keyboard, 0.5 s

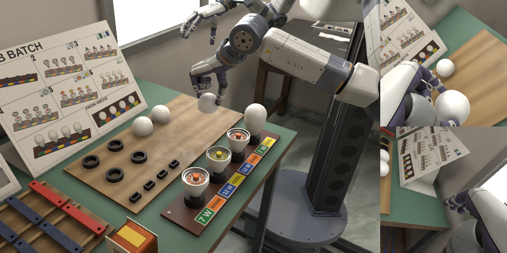R 38 371 1143, -30 94 -15, -84 -34 -43, 96, tips 15 -12 123, 21 106 124, 4 106 125, -13 107 122, -28 104 102. L 54 406 762, -1 100 0, 79 1 -61, 28, tips 15 -16 124, 16 -75 125, 7 -45 63, -10 -41 57, -21 -41 52. Base. Camera 1358, 1 55 84, 100 -1 0

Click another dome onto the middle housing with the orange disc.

L> d56 r8 s83 q1 x15 ring 1 -1 0 little -1 -2 -1
